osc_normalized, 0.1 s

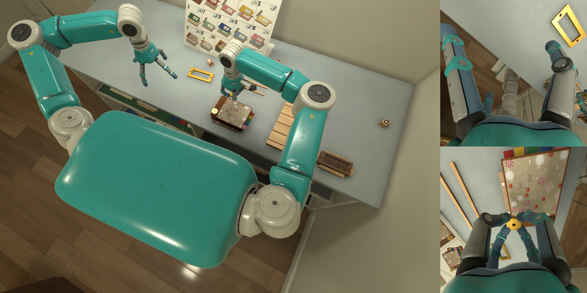R 454 -13 95, 0 0 -100, -53 85 0, 18, tips 0 -15 123, 16 0 122, 0 16 123, -16 0 123. L 397 289 180, 0 0 -100, 100 -8 0, 124, tips 0 69 123, 94 0 110, 0 -69 123, -96 0 108. Base. Camera -12 -202 845, 29 19 -94, 38 -92 -6

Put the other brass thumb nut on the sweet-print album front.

[-0.016, 0.118, -0.016, -0.002, 0.002, 0.170, 0.94, 0.000, 0.000, 0.000, 0.000, 0.000, 0.000, -0.006, -0.005, -0.002, 0.000, 0.000, 0.000, 0.000, 0.000, 0.000, 0.000, 0.000, 0.000, -0.96, 0.000, 0.000, 0.000, 0.000, 0.000, 0.000, 0.000, 0.000, 0.000, 0.000, 0.000, 0.000, 0.000, 0.000, 0.000]
